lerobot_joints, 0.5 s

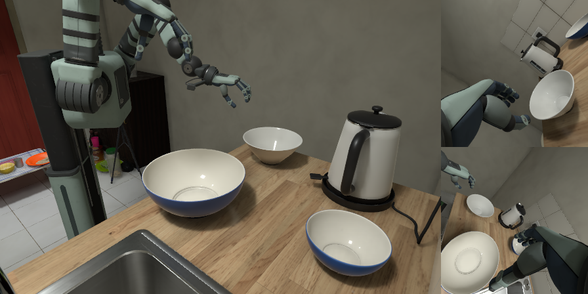R joints 170 -10 -83 101 -82 -41 -1, 328 -399 371, 0 0 -100, 100 0 0, 81, tips 13 -10 103, 18 89 104, 3 90 105, -11 90 102. L joints 144 -8 52 107 38 27 2, 531 -100 183, 47 -14 -87, -80 35 -49, 38, tips 13 -15 104, 18 -65 106, 3 -66 105, -10 -65 102. Torso joints 731. Camera 398 -987 443, 7 90 -43, 100 -8 0
{"right_j1.pos": 169.8, "right_j2.pos": -10.2, "right_j3.pos": -82.9, "right_j4.pos": 101.3, "right_j5.pos": -82.2, "right_j6.pos": -41.4, "right_j7.pos": -1.3, "right_grip.pos": 100, "right_thumb_x.pos": 12.5, "right_thumb_y.pos": -10.3, "right_thumb_z.pos": 103.3, "right_index_x.pos": 17.8, "right_index_y.pos": 89.0, "right_index_z.pos": 104.3, "right_middle_x.pos": 3.3, "right_middle_y.pos": 89.6, "right_middle_z.pos": 105.3, "right_ring_x.pos": -10.6, "right_ring_y.pos": 89.9, "right_ring_z.pos": 102.2, "left_j1.pos": 143.5, "left_j2.pos": -7.6, "left_j3.pos": 52.2, "left_j4.pos": 107.2, "left_j5.pos": 38.4, "left_j6.pos": 27.0, "left_j7.pos": 2.4, "left_grip.pos": 47, "left_thumb_x.pos": 12.8, "left_thumb_y.pos": -15.4, "left_thumb_z.pos": 104.3, "left_index_x.pos": 17.6, "left_index_y.pos": -64.8, "left_index_z.pos": 105.6, "left_middle_x.pos": 3.5, "left_middle_y.pos": -66.5, "left_middle_z.pos": 105.1, "left_ring_x.pos": -10.4, "left_ring_y.pos": -65.1, "left_ring_z.pos": 102.2, "t1.pos": 731.1}

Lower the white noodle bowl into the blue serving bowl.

{"right_j1.pos": 169.9, "right_j2.pos": -10.2, "right_j3.pos": -82.9, "right_j4.pos": 101.2, "right_j5.pos": -82.3, "right_j6.pos": -41.5, "right_j7.pos": -1.1, "right_grip.pos": 100, "right_thumb_x.pos": 12.5, "right_thumb_y.pos": -10.3, "right_thumb_z.pos": 103.3, "right_index_x.pos": 17.8, "right_index_y.pos": 89.0, "right_index_z.pos": 104.3, "right_middle_x.pos": 3.3, "right_middle_y.pos": 89.6, "right_middle_z.pos": 105.3, "right_ring_x.pos": -10.6, "right_ring_y.pos": 89.9, "right_ring_z.pos": 102.2, "left_j1.pos": 132.9, "left_j2.pos": -12.7, "left_j3.pos": 45.7, "left_j4.pos": 109.9, "left_j5.pos": 25.2, "left_j6.pos": 55.6, "left_j7.pos": -10.7, "left_grip.pos": 47, "left_thumb_x.pos": 12.2, "left_thumb_y.pos": -14.1, "left_thumb_z.pos": 104.0, "left_index_x.pos": 17.6, "left_index_y.pos": -63.9, "left_index_z.pos": 106.1, "left_middle_x.pos": 3.5, "left_middle_y.pos": -63.8, "left_middle_z.pos": 104.8, "left_ring_x.pos": -10.5, "left_ring_y.pos": -64.4, "left_ring_z.pos": 102.2, "t1.pos": 730.4}
